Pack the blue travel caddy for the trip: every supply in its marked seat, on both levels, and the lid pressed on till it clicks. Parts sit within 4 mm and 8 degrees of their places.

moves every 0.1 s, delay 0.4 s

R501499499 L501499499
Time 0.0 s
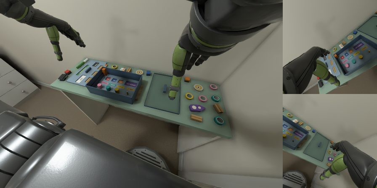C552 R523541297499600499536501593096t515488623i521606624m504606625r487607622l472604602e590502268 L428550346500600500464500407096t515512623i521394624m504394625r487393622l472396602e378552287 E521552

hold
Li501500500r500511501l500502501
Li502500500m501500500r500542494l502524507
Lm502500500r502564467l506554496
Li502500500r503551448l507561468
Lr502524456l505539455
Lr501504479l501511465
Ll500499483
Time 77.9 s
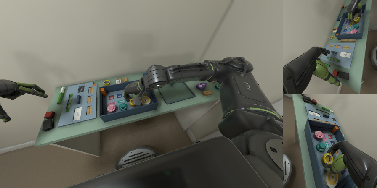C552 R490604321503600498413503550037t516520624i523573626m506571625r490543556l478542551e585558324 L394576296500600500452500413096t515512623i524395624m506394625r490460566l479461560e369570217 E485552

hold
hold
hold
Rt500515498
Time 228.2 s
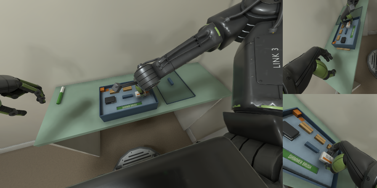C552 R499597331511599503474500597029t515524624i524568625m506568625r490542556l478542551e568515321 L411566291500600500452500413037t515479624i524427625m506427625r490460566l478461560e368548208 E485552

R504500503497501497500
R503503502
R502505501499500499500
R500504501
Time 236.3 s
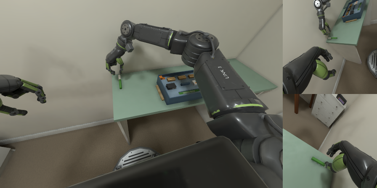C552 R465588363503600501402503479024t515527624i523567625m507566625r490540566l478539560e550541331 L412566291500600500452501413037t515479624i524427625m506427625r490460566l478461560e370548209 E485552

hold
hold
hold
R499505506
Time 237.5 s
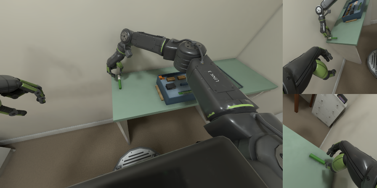C552 R462597367503600500402503478024t515527624i523567625m507566625r490540566l478539560e543547331 L412566290500600500452500412037t515479624i524427625m506427625r490460566l478461560e369548208 E485552

R501500500
hold
R501499499
hold
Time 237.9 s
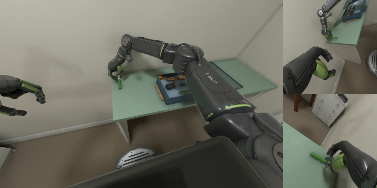C552 R462603367502600501402502478024t515527624i523567625m507566625r490540566l478539560e543550331 L412566290500600500452500413037t515479624i524427625m506427625r490460566l478461560e369548208 E485552

L501499499
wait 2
R502507499
R503514500e500505500
R503518500
R502515500
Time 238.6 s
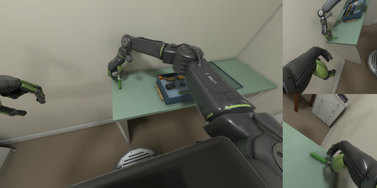C552 R462603367502600501402502478024t515527624i523567625m507566625r490540566l478539560e543551331 L411566290500600500452500412037t515479624i524427625m506427625r490460566l478461560e369548207 E485552

R501512498
R501506499
hold
hold
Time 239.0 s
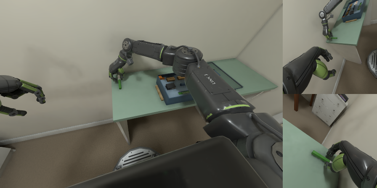C552 R462607368502600501402502478024t515527624i523567625m507566625r490540566l478539560e543553331 L411566290500600500452500412037t515479624i524427625m506427625r490460566l478461560e369548207 E485552

hold
hold
hold
Rt500504500i500496500m500496500
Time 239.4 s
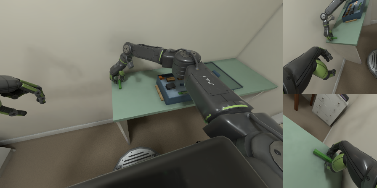C552 R462612367502600501402502478024t515527624i523567625m507566625r490540566l478539560e543555331 L411566290500600500452500412037t515479624i524427625m506427625r490460566l478461560e369548208 E485552

hold
Rt500504500m500496500
Rt500503500i500496500m500496500
Rt500503500i500496500m500496500
Rt500501500i500496500m499500500
Rt500498500i500495500m500501500
Rt500503499i500499499m500498499l501500499
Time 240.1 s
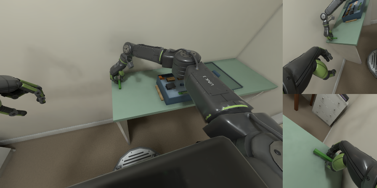C552 R462612367502600501402502478017t515531624i524564625m507563625r490540566l478539560e543555331 L411566290500600500452500412037t515479624i524427625m506427625r490460566l478461560e369548208 E485552

Rt500505499r500500498l501500498
Rr500500497l501500497
R501500499t501504499r500500497
hold
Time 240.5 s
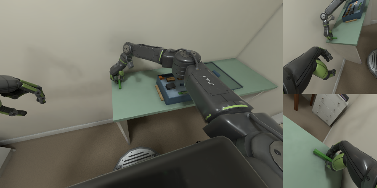C552 R462612368502600501402502478015t515530624i524560626m506562625r490540566l478539560e543555331 L411566290500600500452500412037t515479624i524427625m506427625r490460566l478461560e369548208 E485552

Rr500501498l500501499
hold
hold
R501499499
R501498499
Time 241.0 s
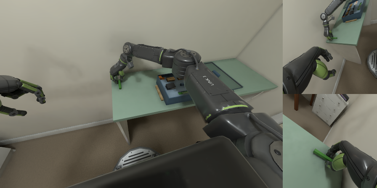C552 R462612367502600501402502478014t515532624i524561625m506561625r490541562l479540556e543555331 L411566290500600500452500413037t515479624i524427625m506427625r490460566l478461560e369548208 E485552

R501496500
R501488500
R501477499500501500500
R505464498500502500500
R511457497500504500500e516473500
R525464494500510500500
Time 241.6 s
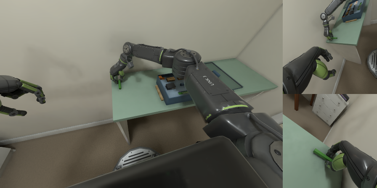C552 R463612367503600501402503478014t515532624i524561625m506561625r490541562l479540556e543555331 L411566290500600500452500412037t515479624i524427625m506427625r490460566l478461560e369548207 E485552

R538476489500516500500
R545487487500518500500
R545492487500519500500e554483488
R545496487500519500500e551483484
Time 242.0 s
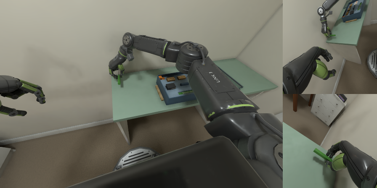C552 R464599367503600501402503481014t516532624i524561625m506561625r490541562l479540556e547547331 L412566290500600500452500412037t515479624i524427625m506427625r490460566l478461560e369548207 E485552

R544498487499519501500e547487482
R545499487499519500500e545489479
R545499487500519500500
R545499486500519500500
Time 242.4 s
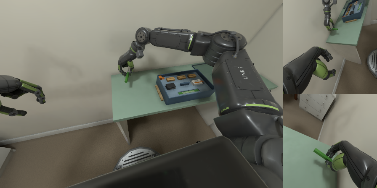C552 R481592362503600500400503507014t516532624i524561625m506561625r490541562l479540556e570538328 L411566290500600500452500413037t515479624i524427625m506427625r490460566l478461560e368548207 E485552

R545498487500519500500
R545498487499519500500
R544499487499518500500
R544499488500518499500e531507470
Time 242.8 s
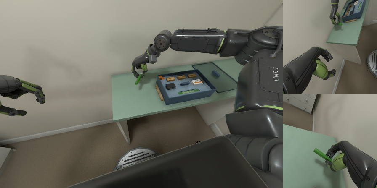C552 R500591357502600500406502534014t516532624i524561625m506561625r490541562l479540556e590533319 L411566290500600500452500412037t515479624i524427625m506427625r490460566l478461560e368548208 E485552

R544499488500519499500t499503499i500499500m500498499e530510468
R544499487500519500500e528514466
R544499487500519500500
R544499488500519499500
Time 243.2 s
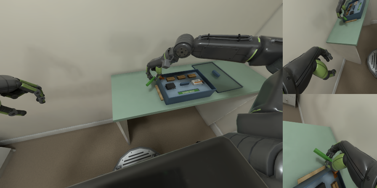C552 R517591352501600499417502556014t516532624i524561625m506561625r490541562l479540556e607535307 L411566291500600500452500412037t515479624i524427625m506427625r490460566l478461560e368548208 E485552

R544499488499518499500
R544499488499518499500
R544500488500519499500
R541504489500518499500
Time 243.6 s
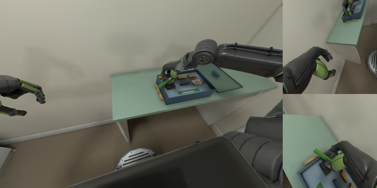C552 R538591346501600499439502579014t515532624i524561625m507560625r490541562l479540556e620541292 L411566291500600500452500413037t515479624i524427625m506427625r490460566l478461560e368548208 E485552

R536508490500515500500
R524514494499510500500
R511517497499505499500
R503512500
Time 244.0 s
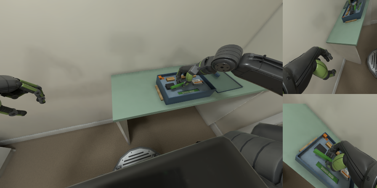C552 R557591341501600498463502593014t515532624i524561625m507560625r490541562l479540556e627552276 L411566291500600500452500412037t515479624i524427625m506427625r490460566l478461560e368548208 E485552

R501506500e500505498
hold
R500500500
hold
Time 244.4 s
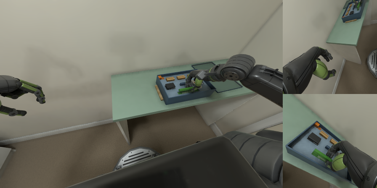C552 R567596338500600497478502598014t515532624i524561625m507560625r490541562l479540556e629559266 L411566291500600500452500412037t515479624i524427625m506427625r490460566l478461560e368548208 E485552

R500500501
hold
hold
hold
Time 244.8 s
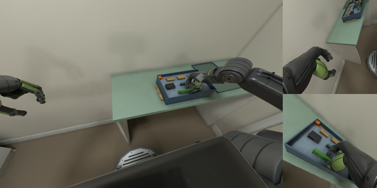C552 R568599338501600497479503598014t515532624i524561625m507560625r490541562l479540556e629561265 L411566291500600500452500413037t515479624i524427625m506427625r490460566l478461560e368548208 E485552

Rt501503500
hold
R498500501
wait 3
R501500501501500499500
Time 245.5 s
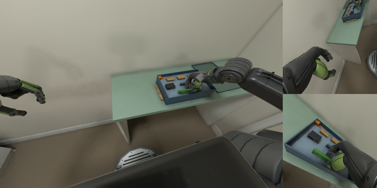C552 R568599338501600497479503598014t515532624i524561625m507560625r490541562l479540556e629560265 L411566291500600500452500412037t515479624i524427625m506427625r490460566l478461560e368548208 E485552

R501500501501499498500
R501500501500499497500
R501500501500499497500
R501500502501499497500
